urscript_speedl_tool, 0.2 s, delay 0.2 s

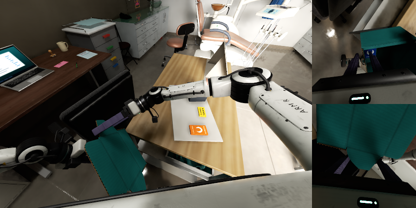R -212 390 199, -84 28 -46, 6 -81 -59, 109. L -256 560 131, 45 89 13, 79 -46 40, 40. Base. Head -7 50. Camera 1333, 0 76 65, 100 0 0

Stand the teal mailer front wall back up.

speedl(in_tool([0.000, 0.000, 0.000, 0.00, 0.00, 0.00]), a=5) # right
rq_move(48) # right
speedl(in_tool([0.004, -0.001, 0.010, 0.00, 0.00, 0.00]), a=5) # left
rq_move(175) # left
set_base([0.000, 0.000, 0.00])
set_head([0.00, 0.00])
